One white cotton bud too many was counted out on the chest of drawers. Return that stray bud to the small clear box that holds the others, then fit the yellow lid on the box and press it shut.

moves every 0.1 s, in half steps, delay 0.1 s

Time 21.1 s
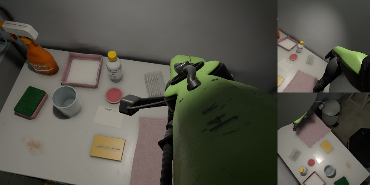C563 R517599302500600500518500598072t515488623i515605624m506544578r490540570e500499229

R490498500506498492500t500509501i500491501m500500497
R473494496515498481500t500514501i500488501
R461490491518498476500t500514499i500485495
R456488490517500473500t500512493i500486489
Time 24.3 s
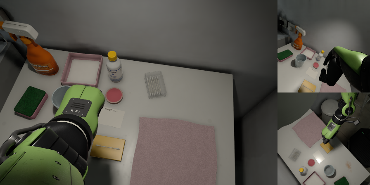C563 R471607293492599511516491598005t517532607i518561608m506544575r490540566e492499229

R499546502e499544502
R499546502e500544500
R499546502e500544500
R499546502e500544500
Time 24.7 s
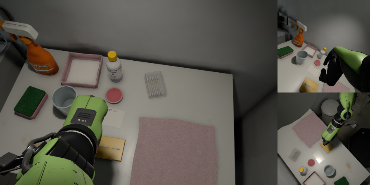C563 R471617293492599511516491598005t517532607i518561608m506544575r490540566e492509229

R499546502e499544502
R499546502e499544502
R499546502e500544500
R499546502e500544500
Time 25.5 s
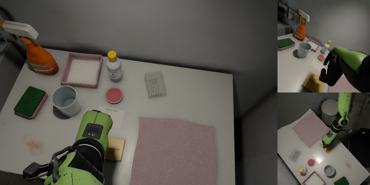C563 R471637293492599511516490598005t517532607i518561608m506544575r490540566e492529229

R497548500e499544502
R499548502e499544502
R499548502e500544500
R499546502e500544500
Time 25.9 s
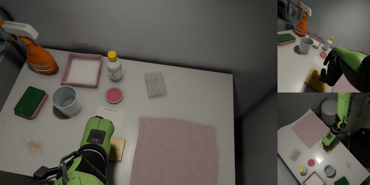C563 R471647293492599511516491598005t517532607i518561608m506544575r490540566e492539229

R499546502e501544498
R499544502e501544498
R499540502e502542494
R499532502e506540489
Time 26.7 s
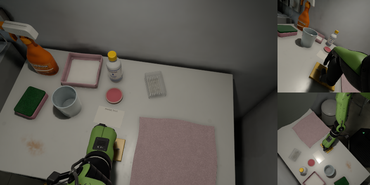C563 R471661293491599512515489598005t517532607i518561608m506544575r490540566e492556228

hold
hold
R500512500497502497500
R500524500494504498500
R499528502494504498500
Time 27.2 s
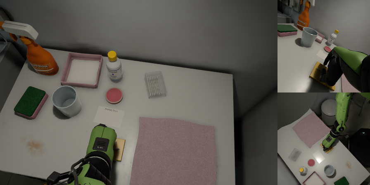C563 R471662293492599511516490598005t517532607i518561608m506544575r490540566e492556229

R500524503495504496500
R500518500497502497500
R500512500497502500500
hold
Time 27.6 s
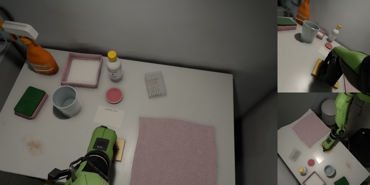C563 R471667293494600507518494598005t517532607i518561608m506544575r490540566e488557236

R500502500
hold
hold
Rt500504500i500495500
hold
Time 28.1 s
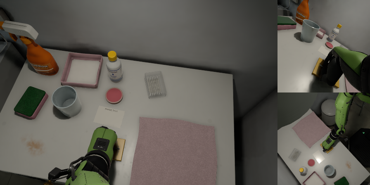C563 R471668293494600507519495598005t517533606i518561608m506544575r490540566e487557236

Rt500504500i500495500
Ri501495499
Ri501495499
Rt500501501
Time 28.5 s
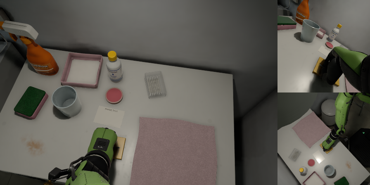C563 R471668293494600506519495598000t517537606i519555608m506544575r490540566e487557236

Rt500502500i500497500
Rt500503500
Rt500504500i500499500
Rt500501499i500498499m500500499
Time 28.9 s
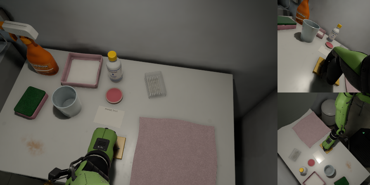C563 R471668293494600507519495598000t517539606i519552608m506544575r490540566e487557236

Rt501502498i501496498m500500497r500500497
Ri501496497
Rt501504498i501496497m500500497r500500497
Ri501496498m500500497r500500497
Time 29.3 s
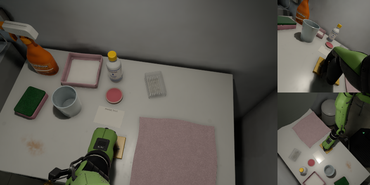C563 R471668293494600507519495598000t517539606i519551608m507544572r490540564e487557236

R500494500502502501500m500500497
R502484504503504505500m500500497r500500497
R506472508508506509500
R510464513511508512500m500500497r500501498
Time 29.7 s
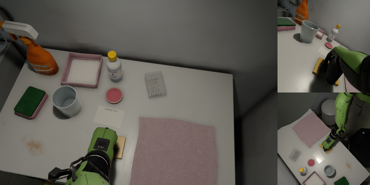C563 R471666293492599508520494598000t518539606i520551608m507544569r490540560e488557235

R519456515514510514500
R530450514519510515500i500495497m500500497r500501498
R538448508524510515500
R540452499528508513500
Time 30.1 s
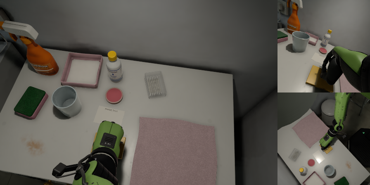C563 R475657297483597519528486595000t517539606i520551608m507544565r490541558e496557223

R536462491532506511500m500501498r500501499
R533472488532506508500
R529482490533508507500
R524488493533510504500
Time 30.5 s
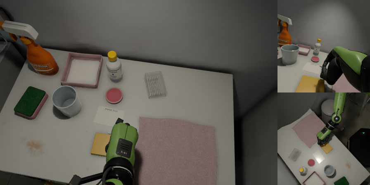C563 R483648297477588542535468588000t517539606i519551608m507545563r490542557e510575198

R520494498533514501500
R520500504531516500500
R518502512528520500500
R515504523524522499500
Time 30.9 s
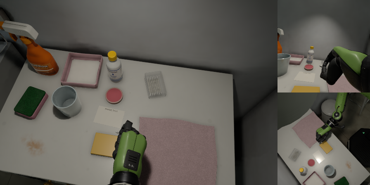C563 R488646297480574564544448573000t517539606i519551608m507545563r490543556e513610181

R510506535521526499500
R509504549516528500500
R509500567507530504500
R511492584498532509500
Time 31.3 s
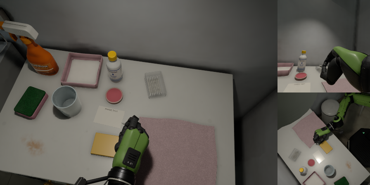C563 R492646305494563577556438555000t517539606i519551608m507545563r490543556e498649184

R514484590490528512500
R521478585483524517500
R527476571481520520500
R530478558481518520500
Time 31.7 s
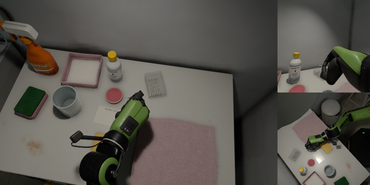C563 R495644323504568573572448545000t517539606i519551608m507545563r490543556e477666215

R533482548479518522500
R535484542481516523500
R535486539482516524500
R535488536482516524500
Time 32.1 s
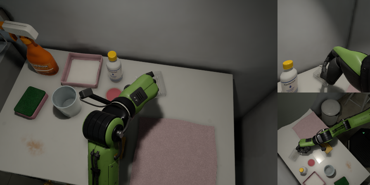C563 R501640335500579561585468542000t517539606i519551608m507545563r490543556e472657237

R533490535482514524500
R535490536482514524500
R533490538484514526500
R532492537484512526500
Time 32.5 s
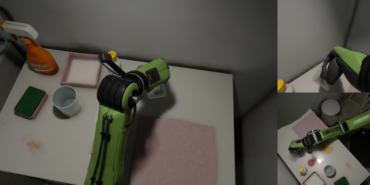C563 R508638343490586550593491535000t517539606i519551608m507545563r490543556e471642252

R525494526488510521500
hold
hold
hold
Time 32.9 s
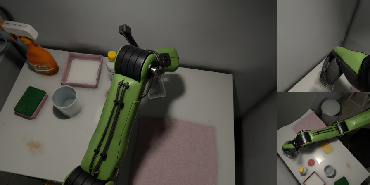C563 R512637349480588543596508529000t517539606i519551608m507545563r490543556e471627260

hold
hold
hold
R500510500e500508500
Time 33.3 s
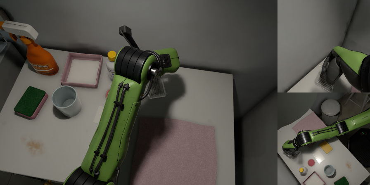C563 R512637349481588544596507528000t517539606i519551608m507545563r490543556e472628259

R500526500e500524500
R500542500e500538500
R500550500e498546499
R500546500e500544500
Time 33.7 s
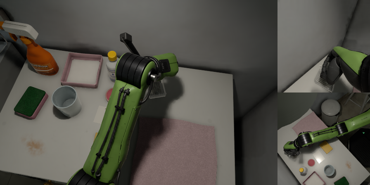C563 R512644349481588544596507528000t517539606i519551608m507545563r490543556e472633259

R500540500e500540500
R500536500e500538500
R500534500e502536501
R500522500e500528503
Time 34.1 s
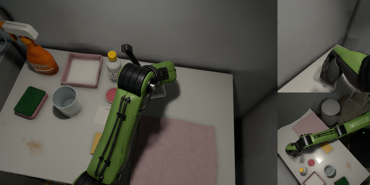C563 R512653349481588544596507528000t517539606i519551608m507545563r490543556e472642259

hold
hold
hold
hold
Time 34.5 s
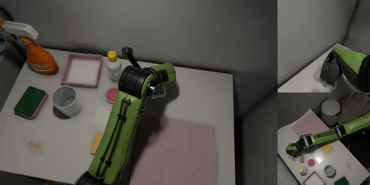C563 R512655349481588544596507528000t517539606i519551608m507545563r490543556e472646259

hold
R500512500
R500524500
R500528500
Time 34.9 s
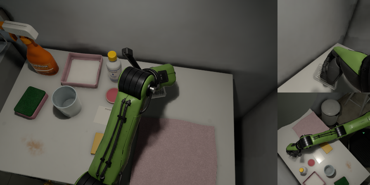C563 R512657349481588544596507528000t517539606i519551608m507545563r490543556e472646259

R500524500
R500518500500500500500
R498514499
hold
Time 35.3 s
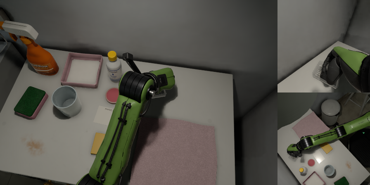C563 R512662349481588544596507528000t517539606i519551608m507545563r490543556e471649258

hold
hold
Rt500502500i500497498
Rt500501500i500499500
Rt500498500i500501500
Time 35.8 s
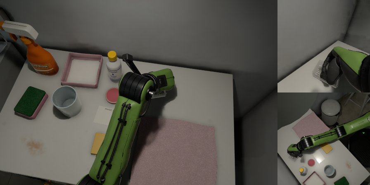C563 R512662349481588544596507528000t517539606i519551608m507545563r490543556e471650258

Rt500497500i500503500
Rt500495500i499504500
Rt500494500i499509500m500499503r500499502
Rt500497500m500499507r500499505
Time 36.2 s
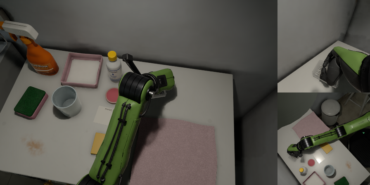C563 R512662349481588544596507528000t517535606i519554608m507545563r490543557e471650258

Rm500499508r500499505
Rm500500506r500499506
Rm500500505r500499505
hold
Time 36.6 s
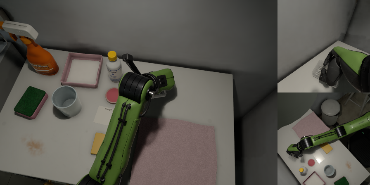C563 R512662349481588544596507528004t517533606i518561608m507543571r490541563e471649258

hold
R505470494498490490500t500492501i499508499
R511438486495480478500t499485501i498516500
R519422477496478473500t498482507i497523510
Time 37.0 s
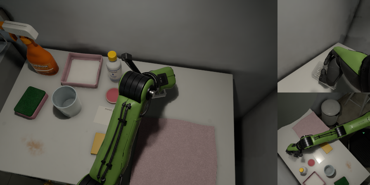C563 R513658348484589542594502533011t517529607i518565608m507543574r490540566e472649258

R525424466496482471500t498482514i498522517
R533428460497484469500t498475516i499525514
R537434452498488467500t502474509i500519505
R535440448500490466500t501483501
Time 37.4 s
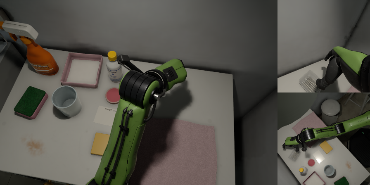C563 R520642340499592538587482545056t515500625i515599625m507543574r490540566e476647256

R529452449501492464500t500492498i501504499
R520468451502494466500
R511480455504494467500i500501500
R500492459507494467500
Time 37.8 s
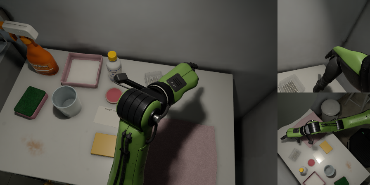C563 R527632329522589540577459550072t515488623i516606624m507543574r490540566e483651248

R491500461508492468500
R480506465507488467500
R473510467505486468500
R469516469506486471500
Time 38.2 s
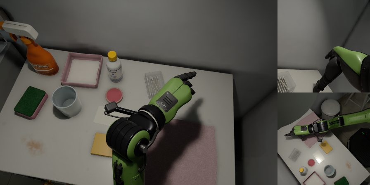C563 R525632320540578547559438552072t515488623i515604624m507543574r490540566e488661235

R466518472506482471500
R462520474504480473500
R459522474503478474500
R458522476502476476500
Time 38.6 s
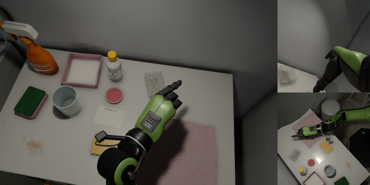C563 R518635314549566557537425555072t515488623i515604624m507543574r490540566e492668218

R458522478499474476500
R457522480498474477500
R458522481497472479500
R460520483495472481500
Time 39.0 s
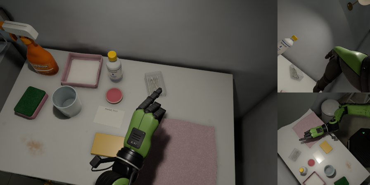C563 R508639310549557566511421560072t515488623i515604624m507543574r490540566e498666201

R463518482492472481500
R463516485492470481500
R465514486491470482500
R465512489490470484500
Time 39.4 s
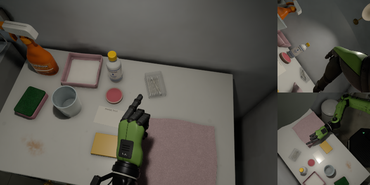C563 R500642306542553573485424563072t515488623i515604624m507543574r490540566e505656188

R466510490488470483500
R468510492488472483500
R469510493487472484500
R472510493487472484500
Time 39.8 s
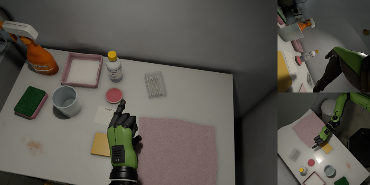C563 R492645304533555577462433564072t515488623i515604624m507543574r490540566e511640183

R472510493486472483500
R472510493486470483500
R475510492487472484500
R478510492486472486500
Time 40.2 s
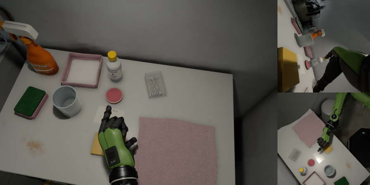C563 R486647303523559578440446559072t515488623i515604624m507543574r490540566e514623183

R479510491484472484500
R480510489486472483500
R482512488486472483500
R483512486486472483500
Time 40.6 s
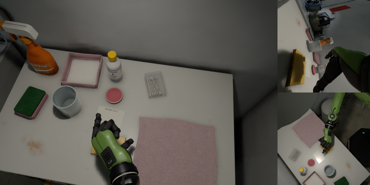C563 R481650300514565575422460549072t515488623i515604624m507543574r490540566e514609186

R486514486487472484500
R486516486488474483500
R487516484487474481500
R490516484484472482500
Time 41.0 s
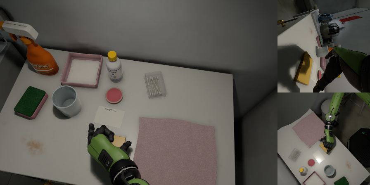C563 R477654297508570571409476535072t515488623i515604624m507543574r490540566e512597191

R493518484486472483500
R493522484487474481500
R494520485488476483500
R496512492492484488500
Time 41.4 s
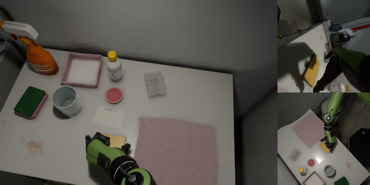C563 R476658293505576565402492516072t515488623i515604624m507543574r490540566e508587198

hold
hold
R499514502504504498500
R497528500509506495500
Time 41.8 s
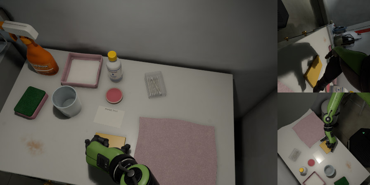C563 R475660293505577563401496512072t515487623i515604624m507543574r490540566e507584201

R497530500514506493500
R498524499514506493500
R498518499512504495500
R498514499511502496500
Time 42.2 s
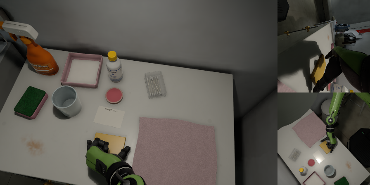C563 R475665293511571570401499517072t515487623i515604624m507543574r490540566e509590199

R497508500507502498500
hold
hold
hold
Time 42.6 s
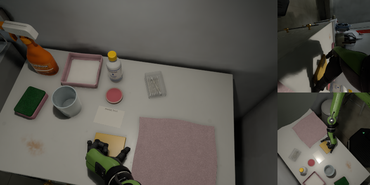C563 R475667293513567573402500518072t515487623i515604624m507543574r490540566e511594197

Rt500504501i500496501
Rt500505501i500495501
R500500500t500502501i500497501
Rt500512503i500491502m500500499r500500499
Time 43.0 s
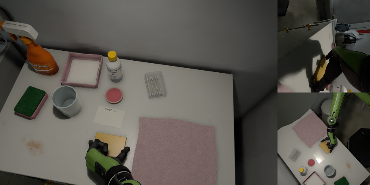C563 R475667293513567573402500518068t515488623i515600626m507543574r490540566e511594197

Rt500524505i501482503m500500497r500500497
Rt500531504i501473502
Rt502529504m500500497r500500497
Ri502474502m500500497r500500497
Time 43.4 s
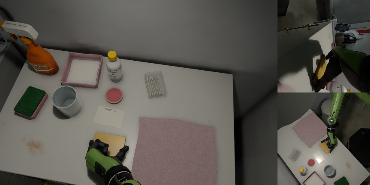C563 R475666293513567573402500518063t513492624i514597626m507543571r490540563e511594197

Rt504528503m500500497
Ri501474502m500500497r500500497
hold
Rt505528503m500500497r500501497
R501492498e503496497
R500476500e503480497
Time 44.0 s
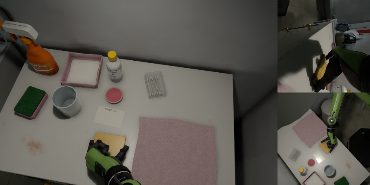C563 R475666293513567573402500518063t514493624i515597626m507544566r490541558e511593197

R498460499t503528503m500501498r500501499e501466498
R498452499t502517500i501484498e500458500
R501448498i501493498r500501499e498454499
R503452497t499505499i501496498m500501499e501456498
